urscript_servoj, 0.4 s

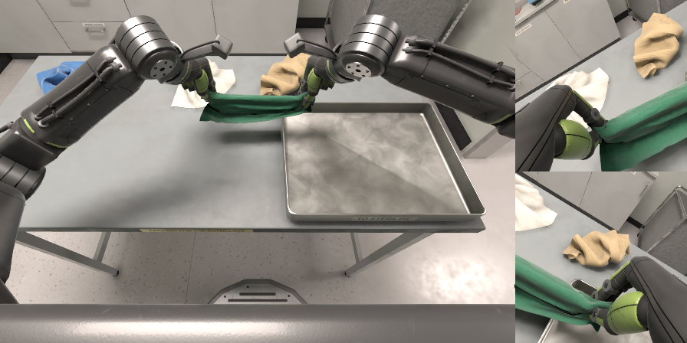R joints 78 41 -77 108 52 -74 71, 533 -110 930, 0 17 -99, 100 0 0, 0, tips 15 37 125, 25 48 125, 6 50 125, -10 43 56, -22 42 51. L joints 61 35 -54 108 43 -86 61, 532 108 927, 0 -18 -98, -100 0 0, 0, tips 7 -55 118, 25 -48 125, 6 -67 123, -10 -43 56, -22 -42 51. Torso joints 373. Base. Head 0 58. Camera 92 0 1327, 53 0 -85, 0 -100 0
servoj([1.3691, 0.7210, -1.3482, 1.8904, 0.9117, -1.2978, 1.2449]) # right
rq_move(255) # right
set_thumb([0.015, 0.037, 0.125]) # right
set_index([0.025, 0.048, 0.125]) # right
set_middle([0.006, 0.050, 0.125]) # right
set_ring([-0.010, 0.043, 0.056]) # right
set_little([-0.022, 0.042, 0.051]) # right
servoj([1.0598, 0.6094, -0.9486, 1.8901, 0.7577, -1.5068, 1.0602]) # left
rq_move(255) # left
set_thumb([0.007, -0.055, 0.118]) # left
set_index([0.025, -0.048, 0.125]) # left
set_middle([0.006, -0.067, 0.123]) # left
set_ring([-0.010, -0.043, 0.056]) # left
set_little([-0.022, -0.042, 0.051]) # left
set_torso([0.373])
set_base([0.000, 0.000, 0.0000])
set_head([0.0003, 1.0125])

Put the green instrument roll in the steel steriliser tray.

servoj([1.3695, 0.7224, -1.3471, 1.8914, 0.9133, -1.2976, 1.2431]) # right
set_thumb([0.020, 0.076, 0.106]) # right
set_index([0.017, 0.031, 0.117]) # right
set_middle([0.005, 0.035, 0.116]) # right
set_ring([-0.010, 0.044, 0.055]) # right
set_little([-0.021, 0.041, 0.051]) # right
servoj([1.0598, 0.6109, -0.9470, 1.8913, 0.7595, -1.5068, 1.0589]) # left
set_thumb([0.019, -0.073, 0.108]) # left
set_index([0.018, -0.032, 0.117]) # left
set_middle([0.006, -0.061, 0.121]) # left
set_little([-0.021, -0.041, 0.052]) # left
set_base([0.000, -0.009, 0.0001])
